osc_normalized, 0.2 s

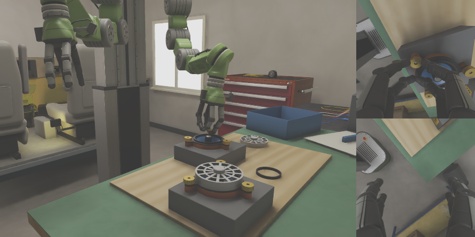R 357 -503 284, 15 2 -99, 78 -61 11, 126, tips 18 -74 147, 18 74 147, -18 74 147, -18 -74 147. L 468 -63 98, -6 -16 -99, 94 -35 0, 18, tips 19 17 146, 18 -17 147, -18 -6 143, -18 7 142. Base. Camera 1002 -805 351, -65 72 -23, 74 67 1

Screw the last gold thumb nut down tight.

[0.000, 0.000, 0.000, 0.000, 0.000, 0.000, -1.00, 0.000, 0.000, 0.000, 0.000, 0.000, 0.000, 0.000, 0.000, 0.000, 0.000, 0.000, 0.000, -0.024, 0.011, 0.005, -0.003, 0.006, -0.352, 0.95, 0.000, 0.000, 0.000, 0.000, 0.000, 0.000, 0.000, 0.000, 0.000, 0.000, 0.000, 0.000, 0.000, 0.000, 0.000]
